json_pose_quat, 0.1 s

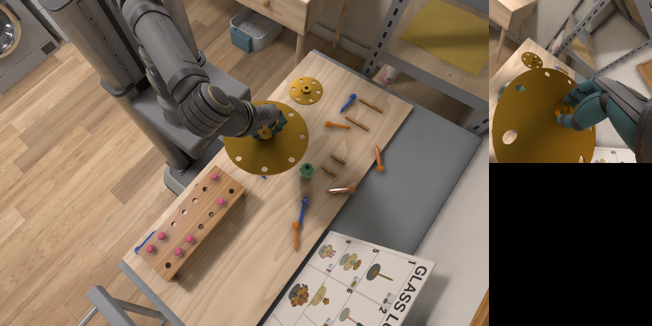R 385 -2 259, 1 0 -100, 37 93 0, 22, tips 13 22 104, 20 56 105, 4 57 106. Base. Camera 573 -227 804, -30 24 -92, 77 64 -8
{"arm": {"position": [0.385, -0.002, 0.259], "rotation": [0.004, 0.189, 0.982, 0.001], "gripper": 0.022, "thumb": [0.013, 0.022, 0.104], "index": [0.020, 0.056, 0.105], "middle": [0.004, 0.057, 0.106]}, "base": [0.000, 0.000, 0.000]}

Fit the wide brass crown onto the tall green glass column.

{"arm": {"position": [0.360, 0.045, 0.266], "rotation": [0.000, 0.151, 0.989, 0.002], "gripper": 0.007, "thumb": [0.014, 0.049, 0.094], "index": [0.018, 0.042, 0.100], "middle": [0.004, 0.042, 0.099]}}
